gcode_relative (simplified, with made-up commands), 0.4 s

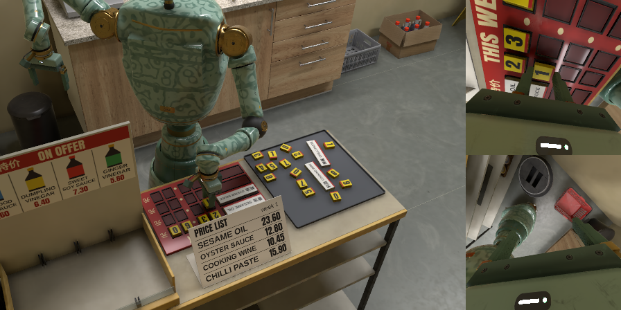R 273 -388 1100, 0 0 -100, 0 -100 0, 110. L 451 244 846, 0 0 -100, -76 -65 0, 39. Base. Camera 1574 554 2140, -72 -15 -68, -22 97 3

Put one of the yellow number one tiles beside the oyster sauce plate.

T2 G91 G1 X0.1 Y-0.3 Z-6.1 A0.0 B0.0 C-0.5 S0.3
